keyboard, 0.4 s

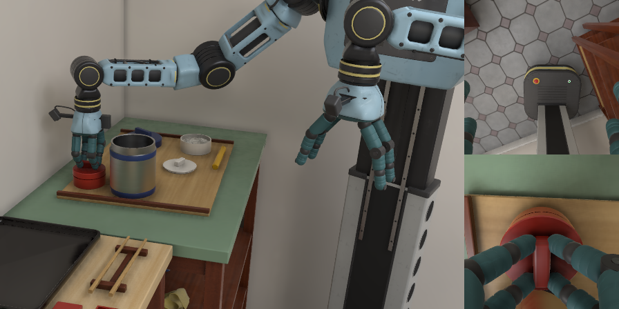R -311 509 1199, -1 100 2, 7 -2 100, 7, tips 19 -11 130, 19 12 131, -19 11 131, -19 -12 131. L 196 303 765, 0 100 0, -81 0 58, 112, tips 19 66 131, 19 -66 131, -19 -66 131, -19 66 131. Base. Camera 1435, 3 36 93, 100 -7 0

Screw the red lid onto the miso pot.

R> a1 r7 z11 thumb 0 -35 17 index 0 48 33 middle 0 48 35 ring 0 -48 32
